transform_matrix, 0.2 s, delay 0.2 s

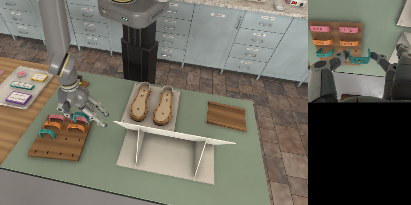R 598 155 137, 1 0 -100, -43 91 0, 57, tips 0 -41 176, 30 103 172, 0 39 178, -30 110 169. Base. Camera 919 664 847, -59 -30 -75, -51 86 6
matrix: -0.905 -0.425 0.007 0.598 -0.425 0.905 0.002 0.155 -0.008 -0.001 -1.000 0.137; gripper: 0.057; thumb: 0.000 -0.041 0.176; index: 0.030 0.103 0.172; middle: 0.000 0.039 0.178; ring: -0.030 0.110 0.169
base: 0.000 0.000 0.000

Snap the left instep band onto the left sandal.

matrix: -0.916 -0.400 -0.004 0.491 -0.400 0.916 -0.002 0.196 0.004 0.000 -1.000 0.144; gripper: 0.042; thumb: 0.000 -0.038 0.175; index: 0.030 0.108 0.169; middle: 0.000 0.033 0.177; ring: -0.030 0.116 0.165
